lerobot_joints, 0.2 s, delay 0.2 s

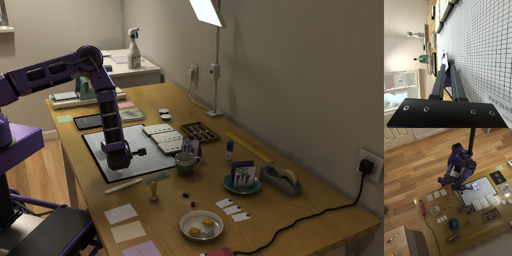R joints 133 -71 145 109 -81 -102 -82, 327 325 30, -42 84 -34, 15 -31 -94, 13. Torso joints 85. Camera 976 -808 710, -27 87 -41, 95 30 1
{"j1.pos": 132.5, "j2.pos": -71.2, "j3.pos": 144.6, "j4.pos": 108.9, "j5.pos": -81.3, "j6.pos": -102.4, "j7.pos": -81.7, "grip.pos": 16, "t1.pos": 85.5}

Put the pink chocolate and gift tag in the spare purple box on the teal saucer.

{"j1.pos": 130.9, "j2.pos": -69.3, "j3.pos": 144.4, "j4.pos": 110.3, "j5.pos": -80.8, "j6.pos": -101.9, "j7.pos": -80.7, "grip.pos": 16, "t1.pos": 85.5}
